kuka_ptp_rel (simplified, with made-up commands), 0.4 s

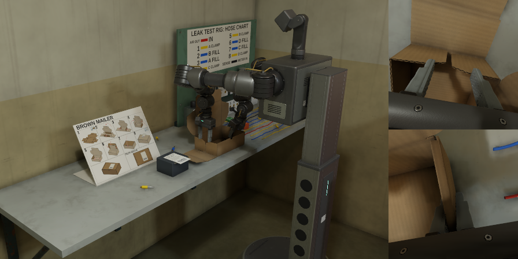R joints 83 10 -121 107 -64 -41 6, 487 -106 835, 43 0 -90, 0 -100 0, 9. L joints 91 18 -116 102 -64 -4 82, 483 139 887, 1 -1 -100, 100 -1 2, 56. Torso joints 791. Base. Camera -912 1780 1721, 63 -70 -34, -74 -67 1

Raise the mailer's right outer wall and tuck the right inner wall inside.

R: PTP_REL {A1 -0.81, A2 -0.34, A3 -0.19, A4 -1.50, A5 0.64, A6 0.08, A7 -1.15}
R: GRIP(6.5)
L: PTP_REL {A1 0.03, A2 -0.18, A3 0.05, A4 -0.03, A5 -0.38, A6 0.19, A7 0.64}
L: GRIP(58.3)
